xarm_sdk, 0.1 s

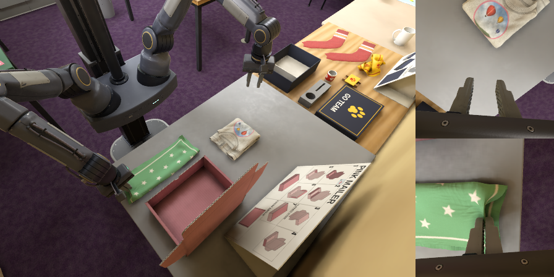R 446 -269 26, 0 16 -99, 0 -99 -16, 2. L 508 343 212, 0 0 -100, -77 -64 0, 31. Base. Camera 867 -265 832, -39 39 -83, 68 73 2
right.set_servo_cartesian([445.7, -269.5, 26.0, -170.8, -0.2, 0.2])
right.set_gripper_position(17)
left.set_servo_cartesian([507.6, 343.1, 212.0, -179.9, 0.3, -50.2])
left.set_gripper_position(243)
base.move(0.0, 0.0, 0.0)

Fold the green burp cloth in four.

right.set_servo_cartesian([444.7, -283.7, 25.1, -167.7, -0.1, 0.2])
right.set_gripper_position(0)
left.set_servo_cartesian([507.8, 343.3, 211.8, -179.9, 0.3, -50.2])
base.move(-0.1, -0.2, 0.0)
